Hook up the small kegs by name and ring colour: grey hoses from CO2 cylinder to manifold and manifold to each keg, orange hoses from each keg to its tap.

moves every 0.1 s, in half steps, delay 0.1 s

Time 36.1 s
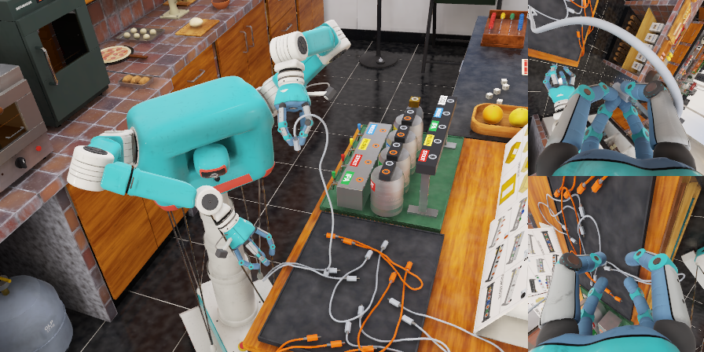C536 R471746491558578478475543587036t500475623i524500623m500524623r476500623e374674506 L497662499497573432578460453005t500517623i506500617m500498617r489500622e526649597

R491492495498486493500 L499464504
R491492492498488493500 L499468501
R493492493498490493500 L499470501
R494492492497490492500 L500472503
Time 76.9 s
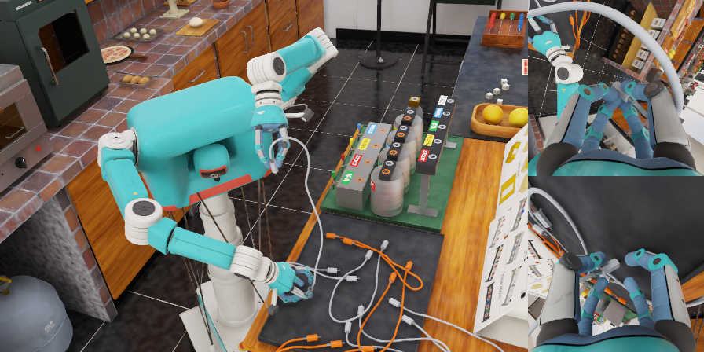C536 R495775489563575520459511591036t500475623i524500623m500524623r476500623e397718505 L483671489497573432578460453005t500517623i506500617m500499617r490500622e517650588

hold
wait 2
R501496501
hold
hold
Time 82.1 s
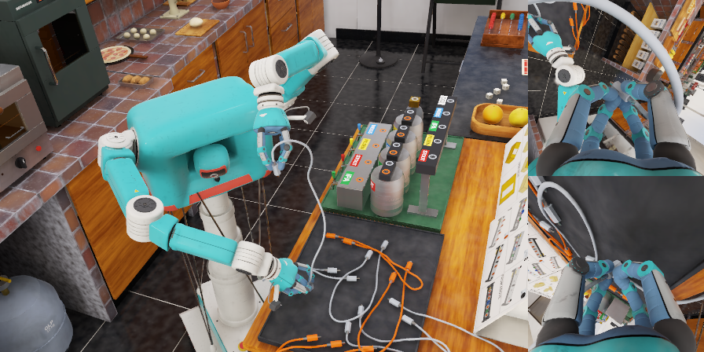C536 R497768489563575519460511591005t500487621i504500616m500506616r485500622e397711505 L486674487497573432579460453005t500517623i506500617m500499617r490500622e518652587

R468418554486508509500 L524528476
R460424572484510512500 L527530473
R457428579482510514500 L531532471500498500500
R455428581484510515500t500528477r541501455 L532534470
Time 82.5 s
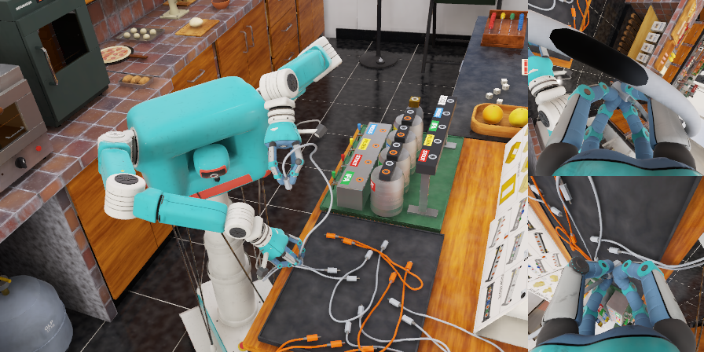C536 R490751501558581506465519592005t500487621i504500616m500506616r485500622e390683506 L492680481498573432579460454005t500517623i506500617m500499617r490500622e520657583

R457430579485512514500e496372558 L532534470
R457430579484512515500 L531532471499498499500
R457428579482510514500 L528530474
R458428578482510514500 L526526477
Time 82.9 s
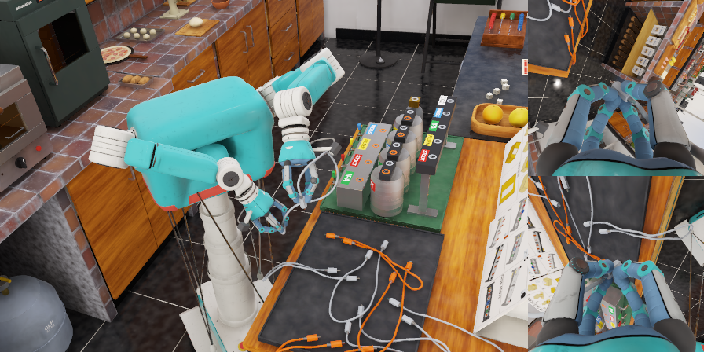C536 R481738516550586492470526592005t500487621i504500616m500506616r485500622e389663516 L498687475499573432579459455005t500517623i506500617m500499617r490500622e521662580

R460434572485512514500 L521522479500498500500
R466440566487510512500 L519518482
R472452553488506511500 L515514486
R480464538491506508500 L511510491
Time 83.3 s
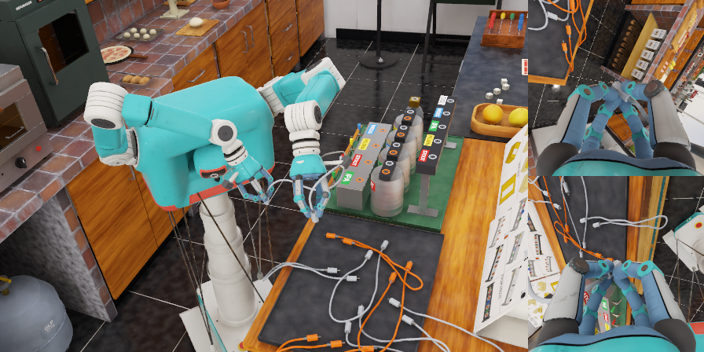C536 R472723532540589477475535590005t500487621i504500616m500506616r485500622e386643535 L504694469499573432580459456005t500517623i506500617m500499617r490500622e520668575

R489480522
hold
hold
hold
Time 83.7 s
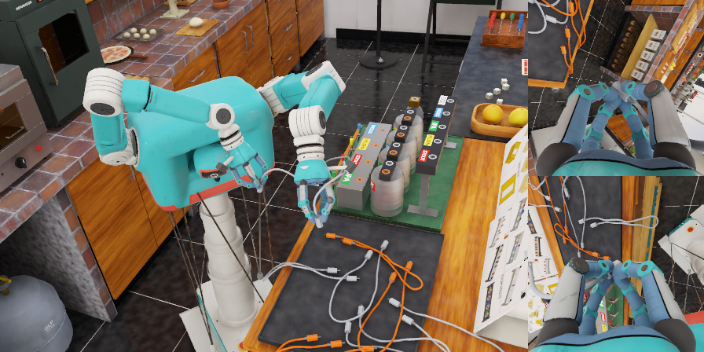C536 R470720536537589473476537590005t500487621i504500616m500506616r485500622e386641537 L505695468499573432580459456005t500517623i506500617m500499617r490500622e520668575

hold
hold
hold
L500498500
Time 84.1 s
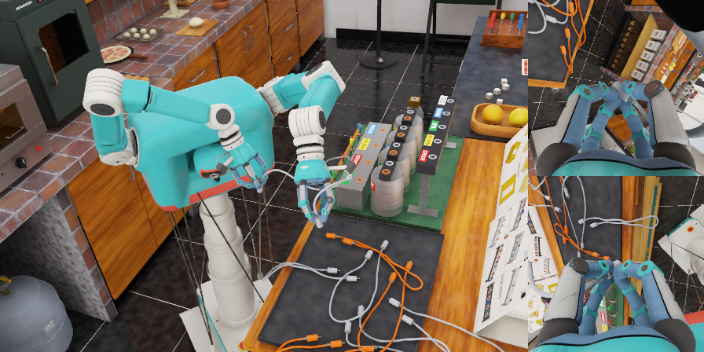C536 R470720536537589473476537590005t500487621i504500616m500506616r485500622e386641537 L505695468499573432580459456005t500517623i506500617m500499617r490500622e520668575

hold
B498500503
B490500515
L498494506 B479499534
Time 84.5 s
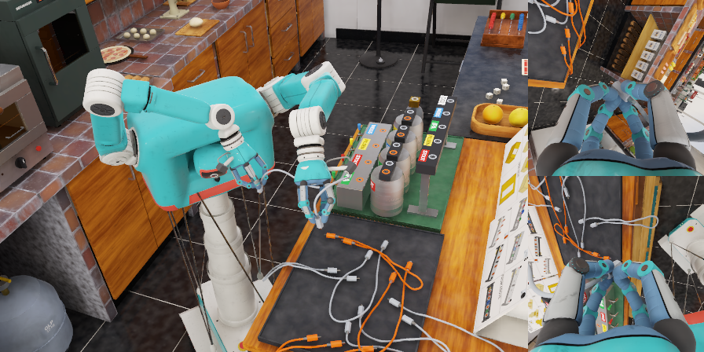C536 R470720536537589474475537590005t500487621i504500616m500506616r485500622e386641538 L506695469500573432580459456005t500517623i506500617m500499617r490500622e520668578

R498494511r541501454 L498490514 B470500549
L499490513 B464501558
B462502568
R501500499 B463503572
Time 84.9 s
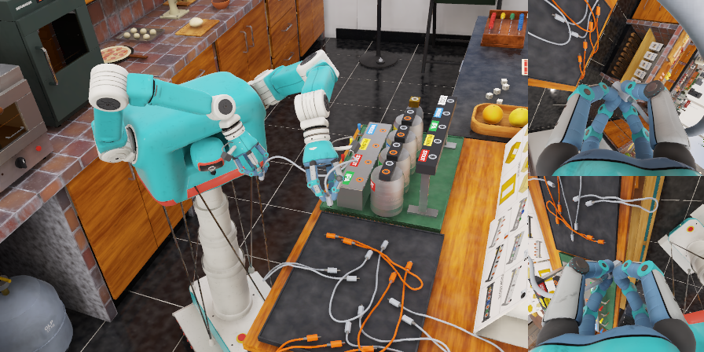C536 R471719555540589478464537586005t500487621i504500616m500506616r485500622e388641547 L515694493508573432585459466005t500517623i506500617m500499617r490500622e516668603

R503500500500498500500 L503500500 B468504569
R500498500 B477505561
B488506547
L507502495 B496507533
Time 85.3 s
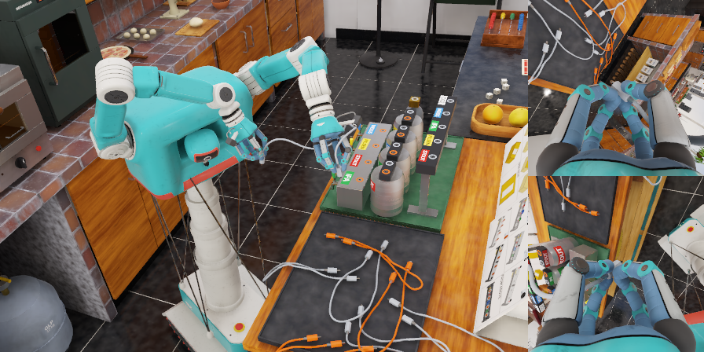C536 R471719571543589483454537581005t500487621i504500616m500506616r485500622e391641551 L522694514516573433588459476005t500517623i506500617m500499617r490500622e512668621

L502502494 B498507527
B498508533
B497509545
L502494507 B497511554
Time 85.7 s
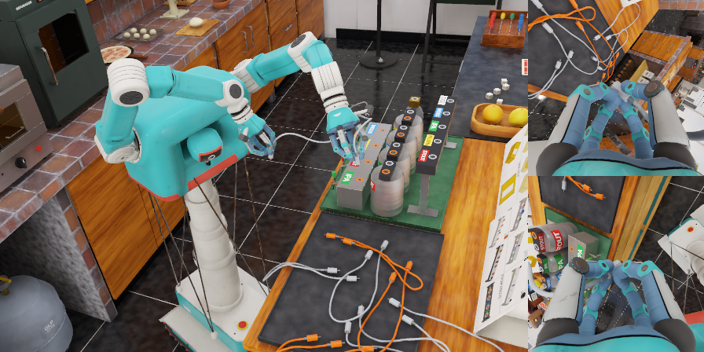C536 R479720578544589489444537575005t500487621i504500616m500506616r485500622e402641549 L536695527524573436590459487005t500517623i506500617m500499617r490500622e512668634

B497513562
B497514566
Ri471500470r541501454 B497517562
Rr541501454 B497520556
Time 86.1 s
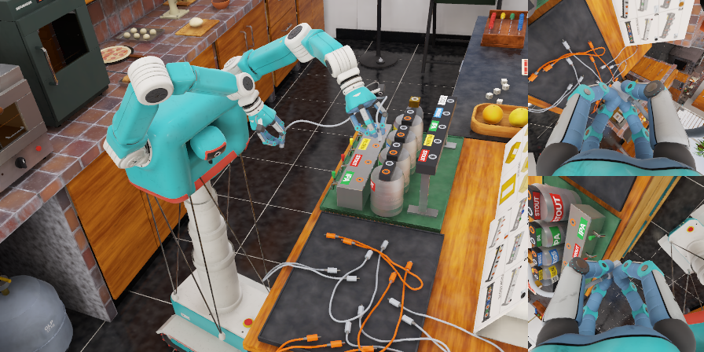C536 R487720590546589497433537564005t500487621i504500616m500506616r485500622e414641548 L552695550534573441591459503005t500517623i506500617m500499617r490500622e511668649

Rr541501454 B497522546
Rt499527478r541501454 B496524535
Rr541501454 B496526523
Rr541501454 B497527515
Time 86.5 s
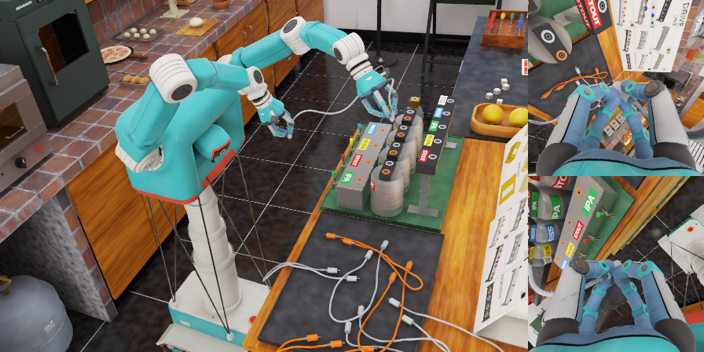C536 R493720600545589503424537553005t500487621i504500616m500506616r485500622e428641548 L563695570543573447590459516005t500517623i506500617m500499617r490500622e507668663

Rr541501454 B504528517
Rr541501454 B514529528
Rr541501454 B526529528
Rt499527478r541501454 B535528533
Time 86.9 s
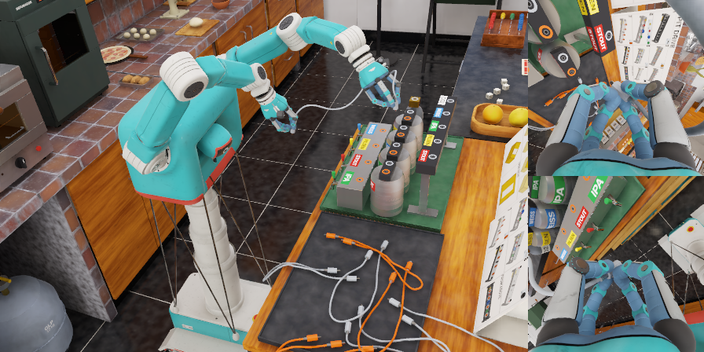C536 R499719608545589508419537545005t500487621i504500616m500506616r485500622e444641549 L572694586548573451587459526005t500517623i506500617m500499617r490500622e509668672

Rt499527478r541501454 B540529542
Rt499527478r541501454 B543530543
Rt499527478r541501454 B542532540
Rt499527478r541501454 B538533533
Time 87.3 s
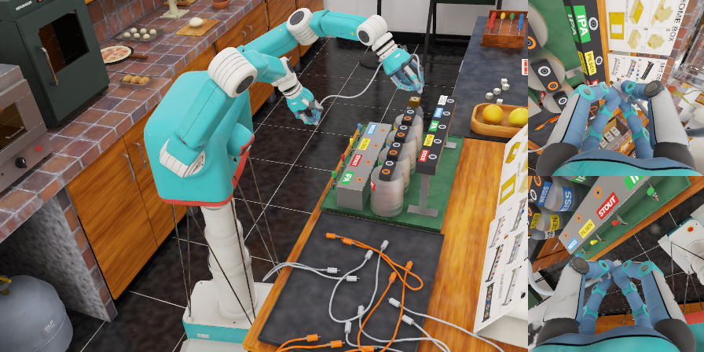C536 R520720619543589516412537529005t500487621i504500616m500506616r485500622e476641550 L596695610556573461581459541005t500517623i506500617m500499617r490500622e517668684

Rt499527478r541501454 B531534520
Rt499527478r541501454 B523536503
Rt499527478r541501454 L491492498 B513537487
Rt499527478r541501454
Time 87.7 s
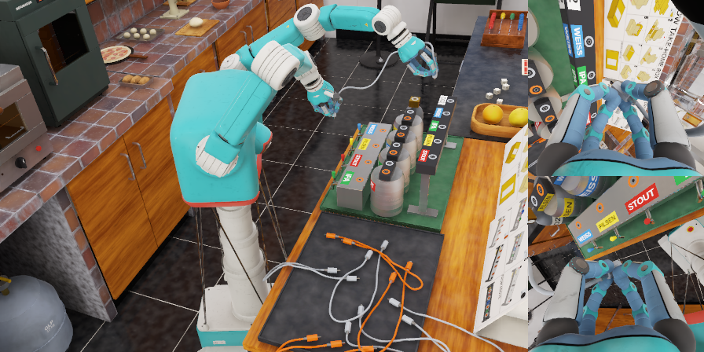C536 R531720626540589521409537519005t500487621i504500616m500506616r485500622e489641552 L608695626560573468576460550005t500517623i506500617m500499617r490500622e521668688

R493494496501502499500t499527478r541501454
Rt499527478r541501454
Rt499527478r541501453
Rt499527478r541501453
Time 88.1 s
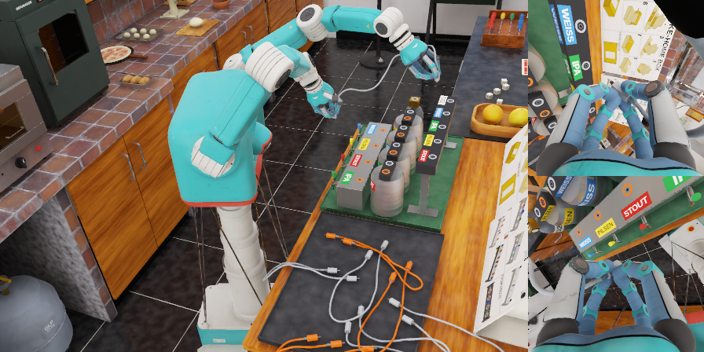C536 R530719622542589519410537524005t500487621i504500616m500506616r485500622e487641551 L606695619559573465578459547005t500517623i506500617m500499617r490500622e522668686

Rt499527478r541501453
Rt499527478r541501453
R499498501t499527478r541501453
Rt499527478r541502453
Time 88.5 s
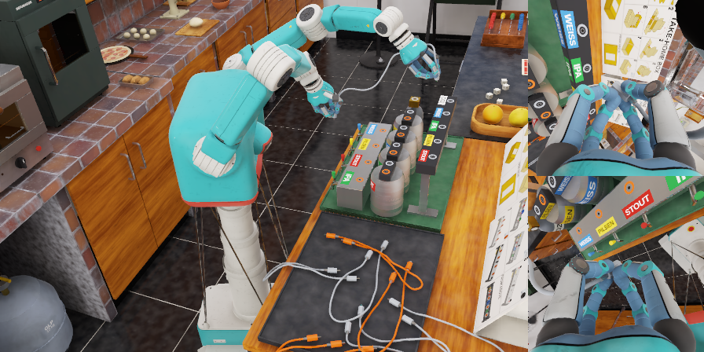C536 R530719623542589519410537524005t500487621i504500616m500506616r485500622e488641551 L606695620559573465578459547005t500517623i506500617m500499617r490500622e522668686

R499498499t499527478r541502453 L499496499 B500500500
Rt499527478r541502453
Rt499527478r541502453
R500496497t499527478r541502453 L497498489500502500500
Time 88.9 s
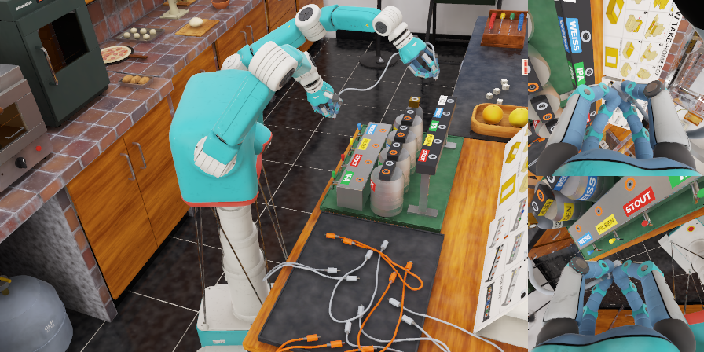C536 R529719624542589520410537522005t500487621i504500616m500506616r485500622e487641552 L606694622560573466577459548005t500517623i506500617m500499617r490500622e521668687

R504498493500502500500t499527478r541502453 L503502487
Rt499527478r541502453 L497496497
R500496500t499527478r541502453 L496498510
R522498487501502499500t499527478r541502453 L509514516
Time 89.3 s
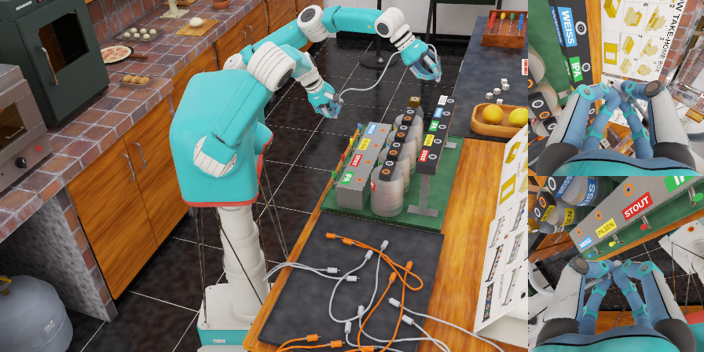C536 R530719623542589519410537524005t500487621i504500616m500506616r485500622e487641551 L606695619559573465578459547005t500517623i506500617m500499617r490500622e522669686

R552500469505504497500t499527478r541502453 L525536517500498500500
R572502455508508497500t499527478r541502453 L534548519
R579502447510510495500t499527478r541502453 L534554519500498500500
R584500444508510494500t499527478r541502453 L531560517
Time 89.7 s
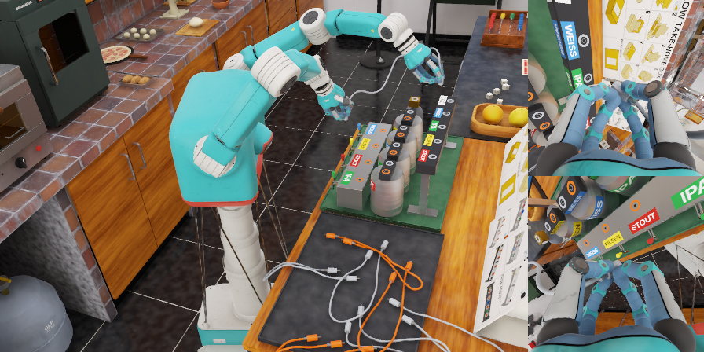C536 R543720615545587521412538530005t500487621i504500616m500506616r485500622e492645543 L613703623559573466578459548005t500517623i506500617m500499617r490500622e525675687

R586500442508510494500t499527478r541502453 L526564510
R580500446508510494500t499527479r541502453 L520560504
R570500455507508495500t499527479r541502453 L511550499
R552498466505506497500t499527479r541502453 L504536498
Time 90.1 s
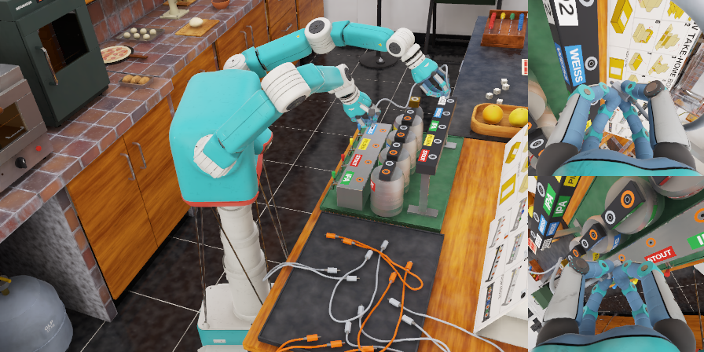C536 R560721604549584522416539538005t500487621i504500616m500506616r485500622e496650536 L618716625559573466578460548005t500517623i506500617m500499617r490500622e528681686

R535498475503504497500r541502453 L501522499
R516496488t499527478r541502453 L500510500
R503496497501502499500t499527478r541502453
Rt499527479r541502453
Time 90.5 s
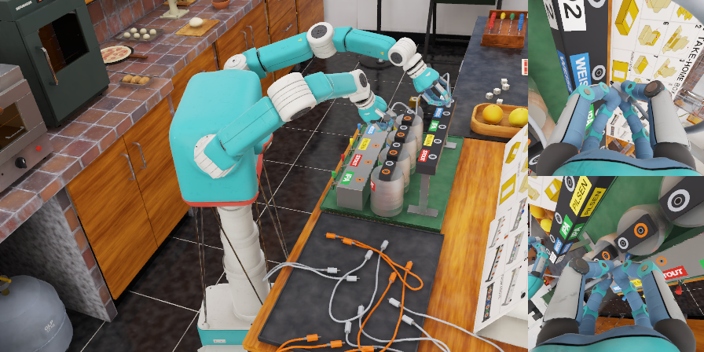C536 R569721598551583523418539541005t500487621i504500616m500506616r485500622e498654533 L619722624559573466578459548005t500517623i506500617m500499617r490500622e529684686

Rt499527479r541502453
Rt499527479r541502453
Rt499527479r541502453
R496498502t499527479r541502453
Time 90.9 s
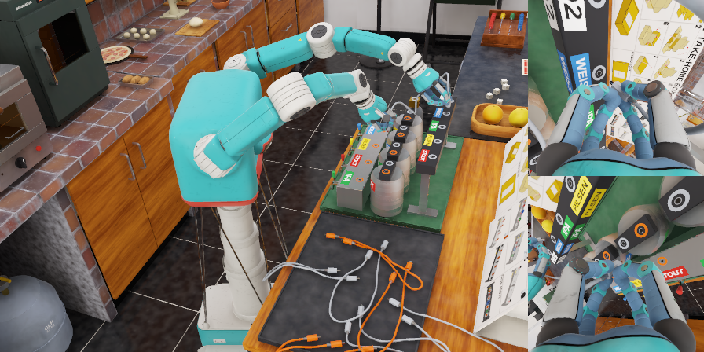C536 R569721598552583523418539542005t500487621i504500616m500506616r485500622e498654533 L619722624559573466578459548005t500517623i506500617m500499617r490500622e529684686

Rt499527479r541502453
Rt499527479r541502453
Rt499527479r541502453
Rt499527479r541502453
Rt499527479r541502453
Rt499527479r541502453
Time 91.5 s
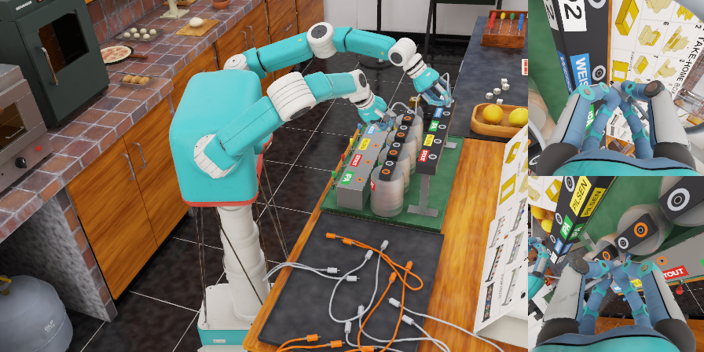C536 R568721598552583523418539542005t500487621i504500616m500506616r485500622e498654533 L619722624559573466578459548005t500517623i506500617m500499617r490500622e529684686

Rt499527479r541502453
Rt499527479r541502453
Rt499527479r541502453 L497502503495500503500
Rt499527479r541502453 L498514511485500511500
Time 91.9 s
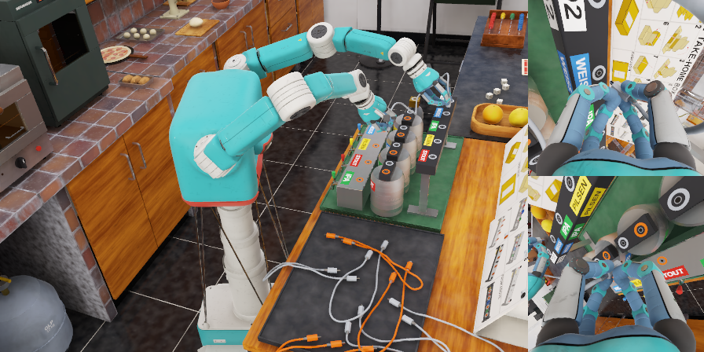C536 R568721598552583523418539542005t500487621i504500616m500506616r485500622e498654533 L619722624559573465578460548005t500517623i506500617m500499617r490500622e529684686

Rt499527479r541502453 L500520516484500512500
Rt499527479r541502453 L501516511489500506500
Rt499527479r541502453 L497510503
Rt499527479r541502453 L496506499
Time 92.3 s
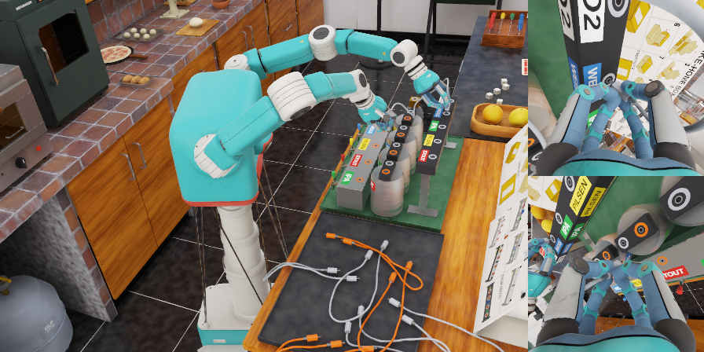C536 R569721599551583523418539542005t500487621i504500616m500506616r485500622e498654533 L619727627554573458580470552005t500517623i506500617m500499617r490500622e530688689

Rt499527479r541502453 L497508500
Rt499527479r541502452 L499512501
Rt499527479r541502452 L499514501
Rt499527479r541502452 L497518500
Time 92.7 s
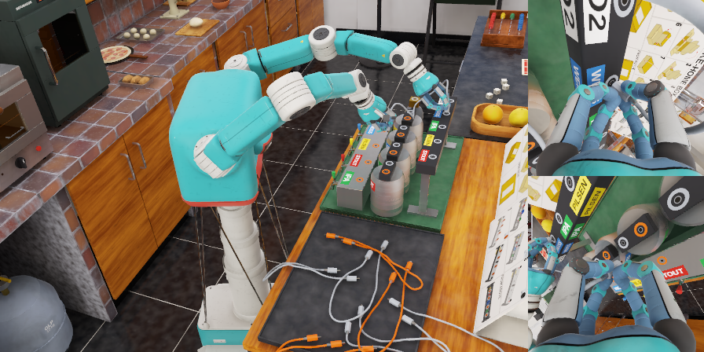C536 R568721598552583523418539542005t500487621i504500616m500506616r485500621e498654533 L619728626555572458580469552005t500517623i506500617m500499617r490500622e530689690

Rt499527479r541502453 L499518501
Rt499527479r541502453 L499518501
Rt499527479r541502453
Rt499527479r541502452
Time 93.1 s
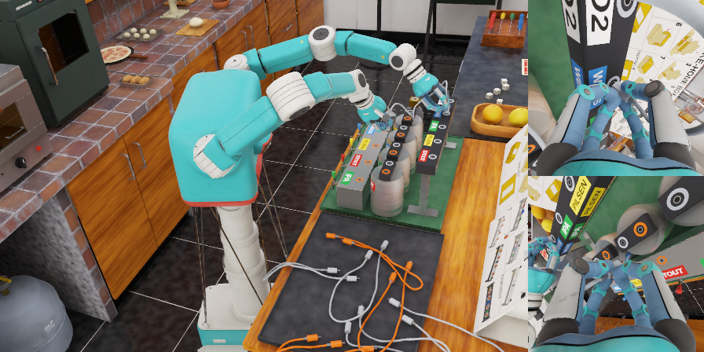C536 R568721598552583523418539542005t500487621i504500616m500506616r485500621e498654533 L619729626555572458580469552005t500518623i506500617m500499617r490500622e530689691

Rt499527479r541502452
Rt499527479r541502453
Rt499527479r541502453
Rt499527479r541502452 L499518501
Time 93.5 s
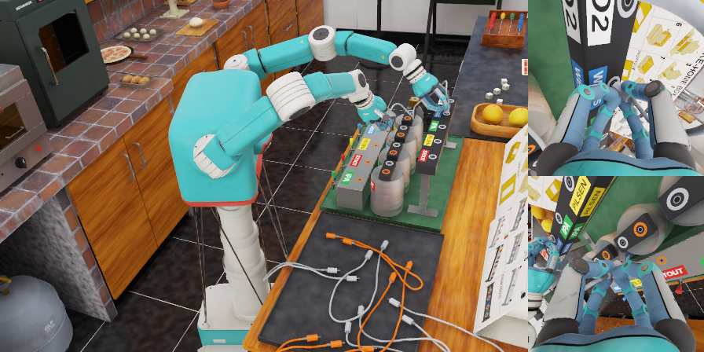C536 R568721598552583523418539542005t500487621i504500616m500506616r485500621e498654533 L619729626555572458580469552005t500517623i506500617m500499617r490500622e530689691

Rt499527479r541502452 L499526501
Rt499527479r541502452 L499532501
Rt499527479r541502452 L500538500
Rt499527479r541502452 L500540500
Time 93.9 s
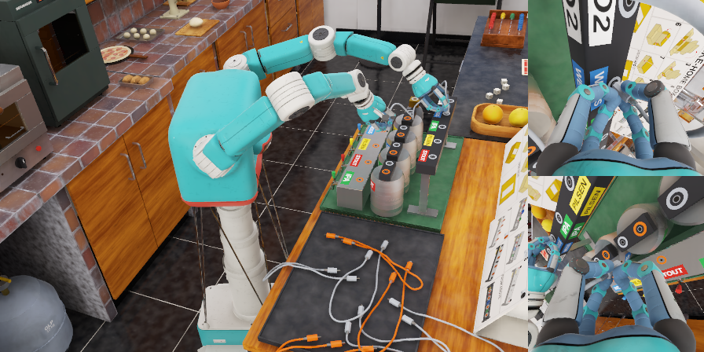C536 R568721599552582523418540542005t500487621i504500616m500506616r485500621e498654533 L619730627556571458579468552005t500517623i506500617m500499617r490500622e530690691

Rt499527479r541502452 L500534500503500505500
Rt499527479r541502452 L500524500
Rt499527479r541502452 L499510501
Rt499527479r541502452 L499502501
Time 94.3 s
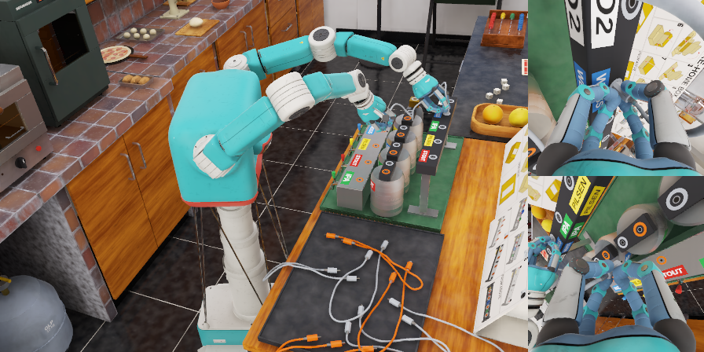C536 R568721598552583523418539542005t500487621i504500616m500506616r485500621e498654533 L619730626555572459580469552005t500517623i506500617m500499617r490500622e530690690

Rt499527479r541502452 L497494503
Rt499527479r541502452 L497492503
Rt499527479r541502452
Rt499527479r541502452
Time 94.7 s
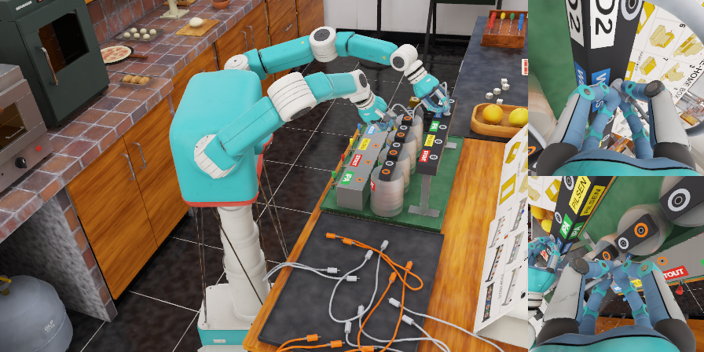C536 R569721598551583523418539542005t500487621i504500616m500506616r485500621e498654533 L619730626554573459580470552005t500517623i506500617m500499617r490500622e530690690

Rt499527479r541502452
Rt499527479r541502452
Rt499527479r541502452
Rt499527479r541502452 Lt500465473i468500469m500528468r538500459
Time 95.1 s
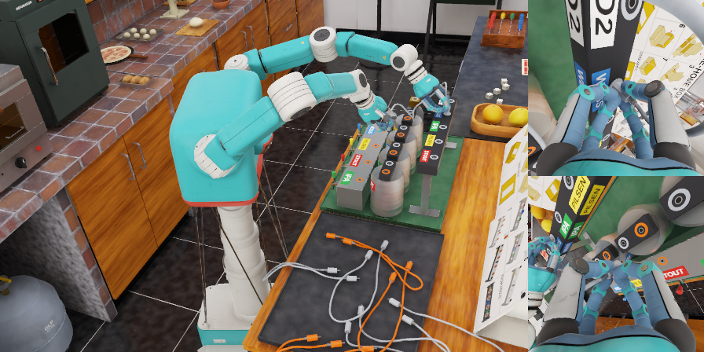C536 R569721598551583523418539542005t500487621i504500616m500506616r485500621e498654533 L620730626554573459580470552005t500517623i506500617m500499617r490500622e530690690

Rt499527479r541502452 Lt500482490i483500488m500515487r522500485
Rt499527479r541502452 Lt500501500i499500500m500499500r499500500
Rt499527479r541502452 Lt500502500i501500500m500498500r498500500
Rt499527479r541502452 Lt500502500i501500500m500496501r497500500
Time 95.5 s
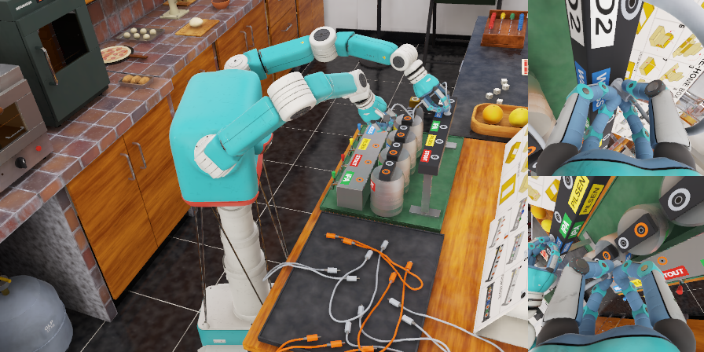C536 R569721599552583523418539542005t500487621i504500616m500506616r485500621e498654533 L619730627554573459580470552007t500520624i508500619m500499617r489500622e530690690

Rt499527479r541502452 Lt500502499i502500499m500495501r497500500
Rt499527479r541502452 Lt500506499i509500501m500485503r488500500
Rt499527479r541502452 Lt500506499i514500503m500483505r486500500
Rt499527479r541502452 Lt500504500i517500505m500484505r489500501
